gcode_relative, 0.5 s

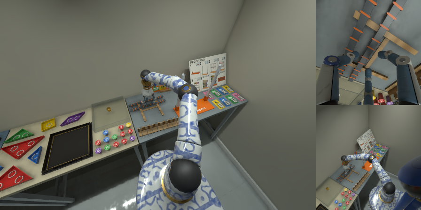R 642 -48 63, 1 0 -100, -100 0 -1, 52, tips 0 -34 146, 30 17 146, -30 17 146. Base. Head -22 48. Camera 13 122 738, 62 -25 -74, -38 -93 0

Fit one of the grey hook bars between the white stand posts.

G91 G1 X-4.5 Y0.2 Z-37.8 A-0.5 B0.3 C0.5 S51.4
